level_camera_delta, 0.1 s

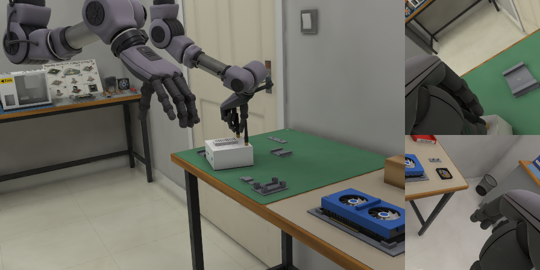R -80 172 785, 0 100 0, 85 0 -53, 96, tips 15 -12 123, 26 105 124, 5 106 125, -16 106 122, -40 102 103. L 99 372 1434, 1 100 0, 59 0 -81, 9, tips 15 -32 125, 21 -56 125, 5 -56 126, -11 -40 66, -27 -38 59. Base. Camera 475, -2 26 96, 100 7 0

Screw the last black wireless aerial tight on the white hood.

R499500500500500500500t500500500 L499501499500534501499t500500500i500502500m500499499r500500500l500500500 B500500500
